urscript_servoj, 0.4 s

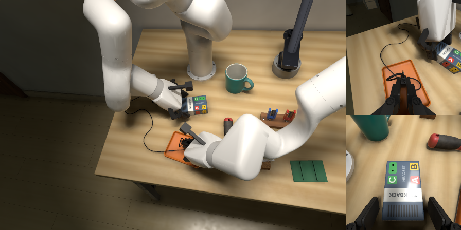R joints -19 29 -19 138 -144 -52 1, 264 -345 812, -18 54 -82, 95 32 0, 89. L joints 37 50 17 81 51 42 -106, 435 -277 860, -31 -68 -66, -91 42 0, 10. Camera 714 -129 1615, -43 -27 -86, -29 95 -15
servoj([-0.3267, 0.5081, -0.3300, 2.4111, -2.5137, -0.9029, 0.0251]) # right
rq_move(1) # right
servoj([0.6437, 0.8753, 0.2908, 1.4182, 0.8965, 0.7374, -1.8540]) # left
rq_move(226) # left

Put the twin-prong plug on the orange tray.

servoj([-0.3193, 0.4752, -0.3565, 2.3846, -2.5539, -0.9556, 0.0590]) # right
servoj([0.6286, 0.9011, 0.2931, 1.4112, 0.8986, 0.7363, -1.8801]) # left
rq_move(255) # left
